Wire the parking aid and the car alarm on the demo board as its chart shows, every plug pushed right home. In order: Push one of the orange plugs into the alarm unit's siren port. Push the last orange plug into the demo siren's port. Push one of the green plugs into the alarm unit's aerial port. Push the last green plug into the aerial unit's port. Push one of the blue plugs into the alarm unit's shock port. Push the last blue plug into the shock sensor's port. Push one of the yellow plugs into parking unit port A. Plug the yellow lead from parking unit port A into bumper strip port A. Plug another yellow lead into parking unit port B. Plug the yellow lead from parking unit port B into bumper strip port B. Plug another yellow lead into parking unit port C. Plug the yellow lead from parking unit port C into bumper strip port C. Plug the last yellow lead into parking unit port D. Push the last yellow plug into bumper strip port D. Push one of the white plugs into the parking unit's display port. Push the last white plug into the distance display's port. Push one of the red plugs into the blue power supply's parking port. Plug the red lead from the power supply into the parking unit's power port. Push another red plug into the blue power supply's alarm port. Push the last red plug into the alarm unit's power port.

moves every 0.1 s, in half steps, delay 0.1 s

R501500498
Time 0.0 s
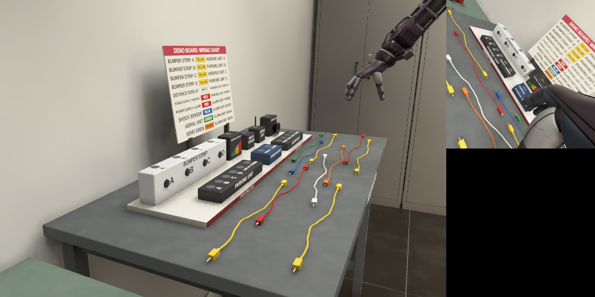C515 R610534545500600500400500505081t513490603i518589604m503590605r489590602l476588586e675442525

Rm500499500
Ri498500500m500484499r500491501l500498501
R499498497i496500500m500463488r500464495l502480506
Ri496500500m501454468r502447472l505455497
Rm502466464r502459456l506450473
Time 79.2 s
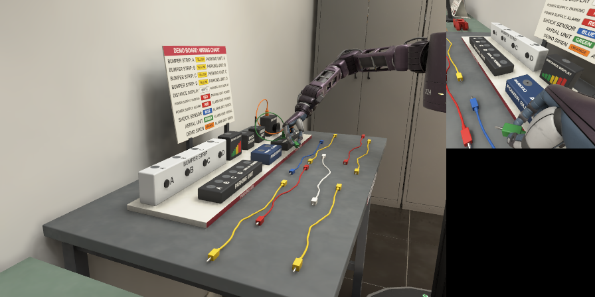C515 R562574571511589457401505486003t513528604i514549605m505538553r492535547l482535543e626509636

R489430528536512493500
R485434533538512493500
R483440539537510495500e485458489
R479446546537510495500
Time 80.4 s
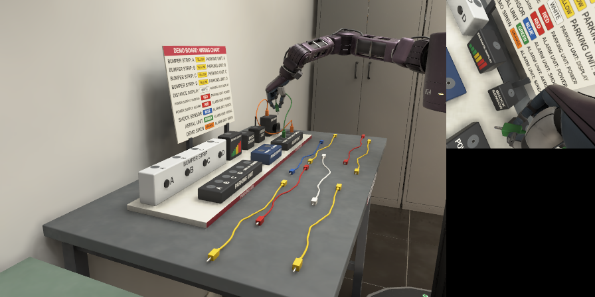C515 R549548601517596523402513517003t513528604i514549605m505538553r492535547l482535542e616490628

R480502536524508497500t501507498i500493497
R474506548528508497500t501504499i500496499
R466508558533510496500t501505499i501495499m500500501r500500501l500499501
R465508562537512495500t501507498i501494498
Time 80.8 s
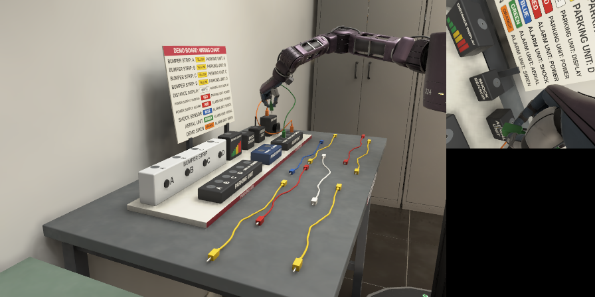C515 R543549611522589540404512526003t513527604i513549605m505538553r491536547l482535542e611489624

R465512562537512495500i501492497l500500501
R465516562537512495500t501509498i502491497e462520456
R466524558537510497500t501510497i502490497m500500499r500500499l500501500e459526451
R469536551539510498500t501511497
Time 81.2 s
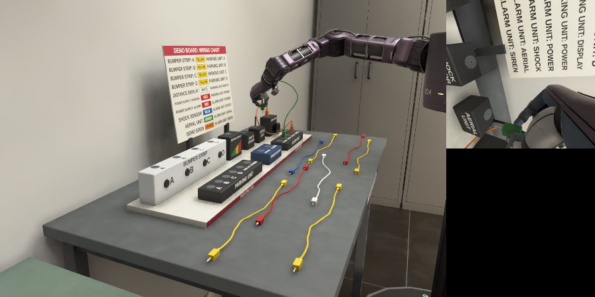C515 R536551625530576558407508537003t513528604i514549605m505538554r491536548l482535544e604492616

R477546539532510498500i501489496l500500499
R488548523520506498500
R497540510511502499500
R501522503t500509497i501491497
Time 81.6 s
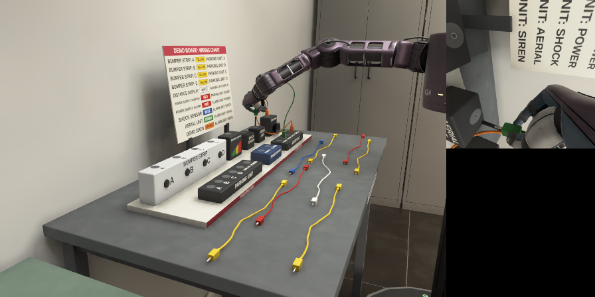C515 R531559634536561571410501544003t513528604i514549605m505538553r491536547l481535543e596501606

Rt500505498i501494498
Rt500504499i501495499m500500501r500500501l501500501
Rm500499502r500500502l501499502
Rm500499503
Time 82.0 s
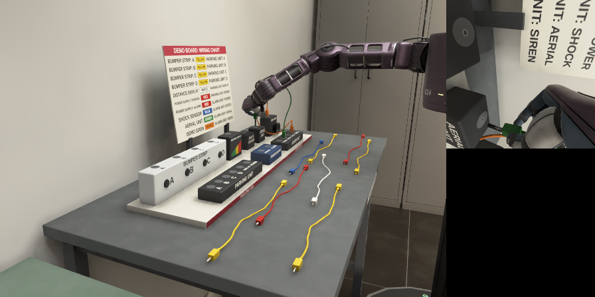C515 R531562634536560572410500544004t513527604i513549605m505538553r491536547l481535543e596504604

Rr500499502
hold
hold
hold
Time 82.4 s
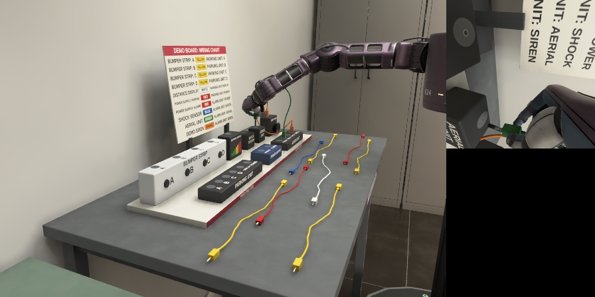C515 R531562634535560572410500544003t513527604i514549606m505537556r492535550l482534545e596504604

hold
Rt500506499l500500501
R503500497499500502500t501510497i501491496r500501499l500501500
R501502496500500506500t501511497i501490496m500501498l500501499
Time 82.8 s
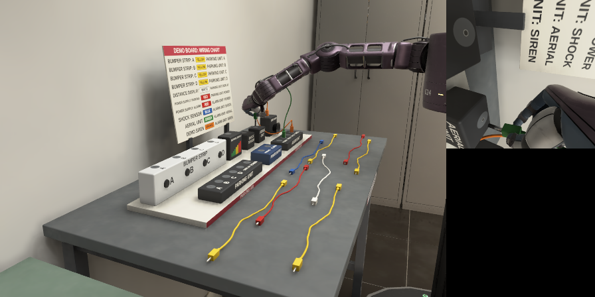C515 R531562634535560572410500544003t513527604i514549606m505537556r492535550l482534545e596504604

R501502496501500509500t501512496i502489496r500501498
R501504496501500509500l500500499
R503504497502500507500m500500499l500500499
R503504497502500507500t501511497m500500499r500500499
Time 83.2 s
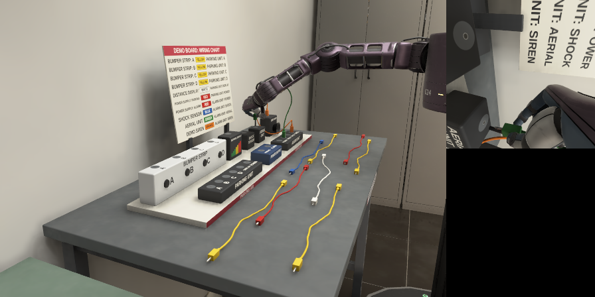C515 R531563634533561572410496544003t513528604i514549605m505538554r492536548l482535544e596504605

R501506496
R501508496501500504500
R501508496
R503508499500500500500
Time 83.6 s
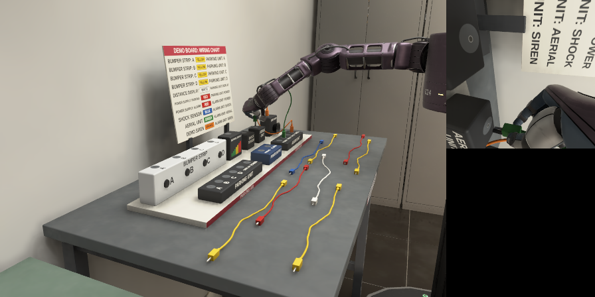C515 R530565634530562573411492544003t513528604i514549605m506538553r492536547l481535543e596505605

R503508499
R503508499
R503508499
R503506499
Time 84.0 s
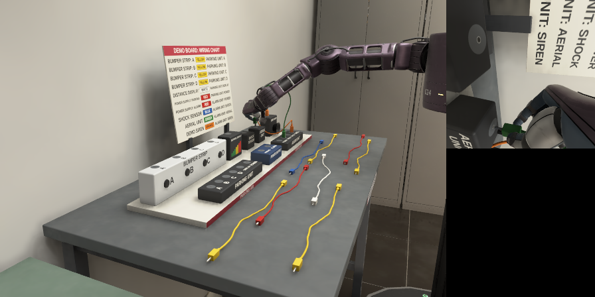C515 R530567634530562573411492544003t513528604i514549605m506538553r492536547l481535543e596507605

R503506499t502513496i501487495
R503498499t503516495i502484494
R502496501
hold
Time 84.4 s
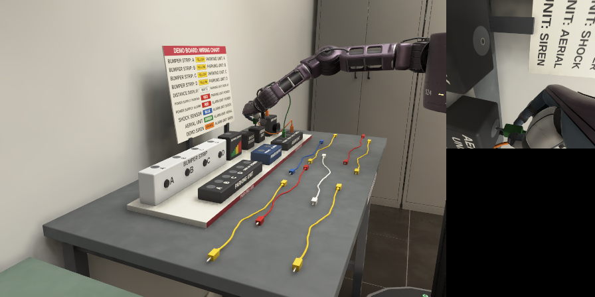C515 R530567633530562573411492544002t512529604i513549605m506538553r492536547l481535543e596507604

hold
hold
hold
R503494499t503510497i502489496
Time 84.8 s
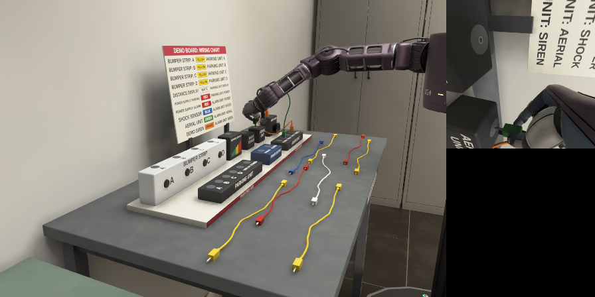C515 R530567634530562573411492544002t512528604i513549605m506538553r492536547l481535543e596507604

R503488499
R503486499
R503486497t501511496
hold
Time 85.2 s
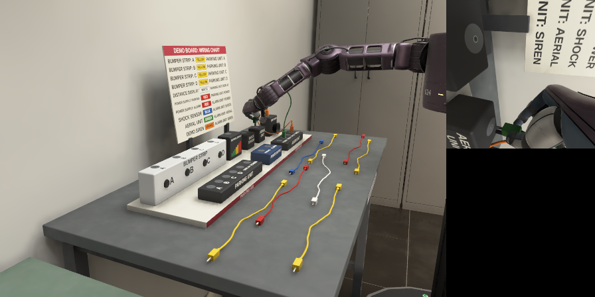C515 R530566634530562573411492544003t514528605i513549605m506538553r492536547l481535543e596506605

hold
hold
hold
hold
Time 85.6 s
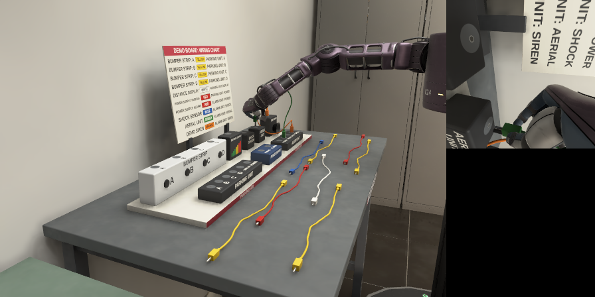C515 R531565634530562573411492544003t513528604i513549605m506538553r492536547l481535543e596505605

hold
hold
R503498497499500502500
R504502495496500505500
R504504495496500505500
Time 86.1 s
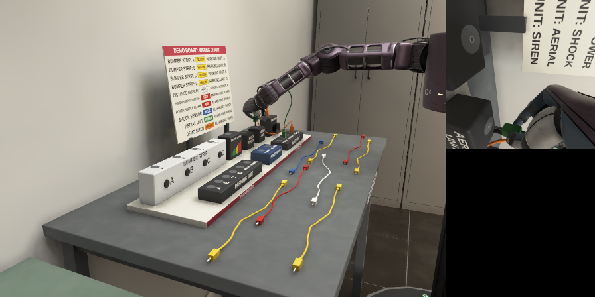C515 R531565634530562572411492544003t513528604i513549605m506538553r492536547l481535543e596505605

R503504497
R503502499499500502500t500511497
R503502499
R503502499
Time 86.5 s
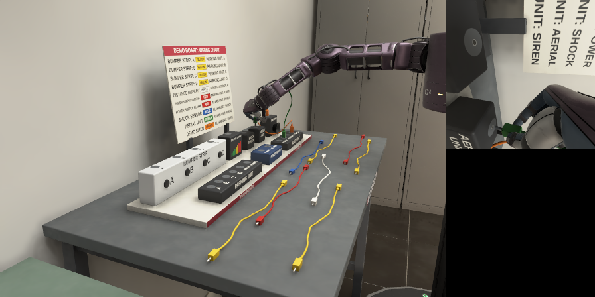C515 R531566633528564571411490544003t513528604i513549605m506538553r492536547l481535543e597505606

R503504499
R503506499
R503508497
hold
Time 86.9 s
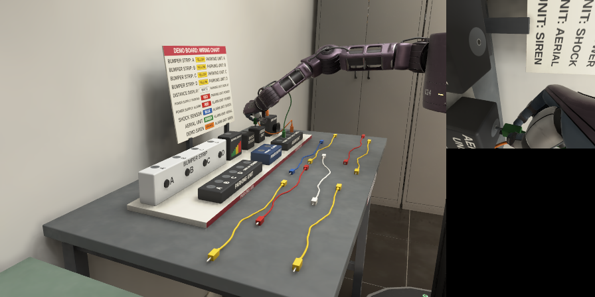C515 R531567633528564571411490544003t513528605i513549605m506538553r492536547l481535543e597506606

R503502499
hold
Rt501512496i502488495
Rt502515495i503485494
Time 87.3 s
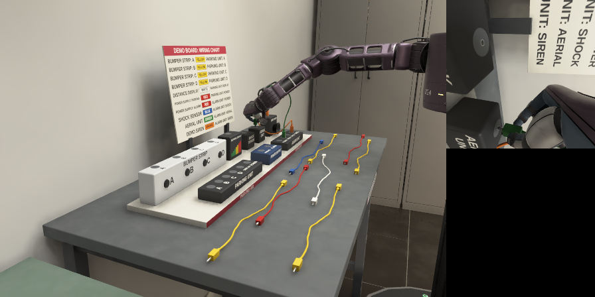C515 R531568633528564571411490544003t512528604i513549605m506538553r492536547l481535543e597507606

Rt502519493i503481492
Rt504527487i505474486
R504500499t505530485i504470483
R506502500t505532483i504469481
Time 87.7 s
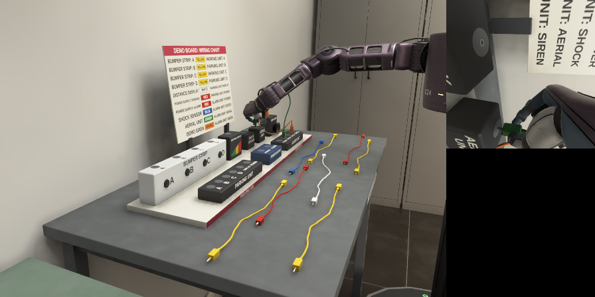C515 R531568633528564571411490544001t512529604i515548605m506538553r492536547l481535543e597507606

R508502501
R509506499
R507508498
R506512500
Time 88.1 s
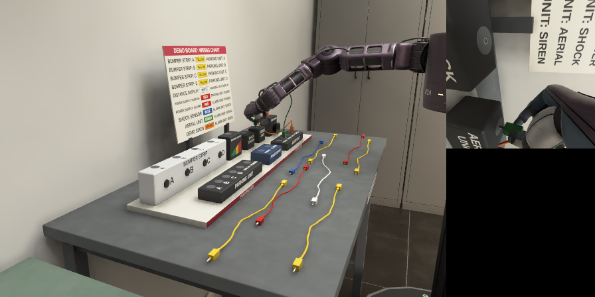C515 R532569633528564572411490544001t512530604i513549605m506538553r492536547l481535543e597507606

R506516500
R506518500
R506518500t506530484
R506522500
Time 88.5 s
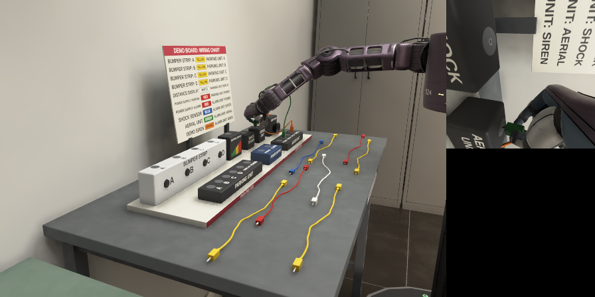C515 R532570633528564572411489544000t510531603i513550605m506538553r492536547l481535543e597508606

R506524500
Rt508528485
hold
hold
